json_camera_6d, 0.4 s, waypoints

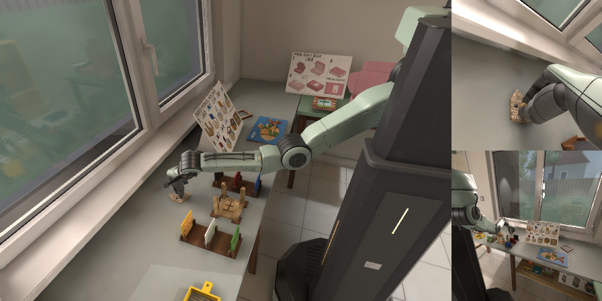R -195 176 1037, 2 81 59, -56 -48 68, 0, tips 20 42 149, 21 71 150, 8 52 89, -13 48 79. Base. Camera 779, -2 -81 -59
{"arm": {"position": [-0.195, 0.176, 1.037], "rotation": [-0.827, 0.345, -0.444, -0.562, -0.477, 0.676], "gripper": 0.000, "thumb": [0.020, 0.042, 0.149], "index": [0.021, 0.071, 0.150], "middle": [0.008, 0.052, 0.089], "ring": [-0.013, 0.048, 0.079]}, "base": [0.000, 0.000, 0.000]}

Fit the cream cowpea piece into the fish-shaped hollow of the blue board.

{"arm": {"position": [-0.190, 0.149, 1.026], "rotation": [-0.829, 0.342, -0.441, -0.558, -0.479, 0.678], "gripper": 0.000, "thumb": [0.020, 0.049, 0.147], "index": [0.022, 0.065, 0.149], "middle": [0.008, 0.052, 0.083], "ring": [-0.013, 0.049, 0.075]}, "base": [0.000, 0.000, 0.000]}
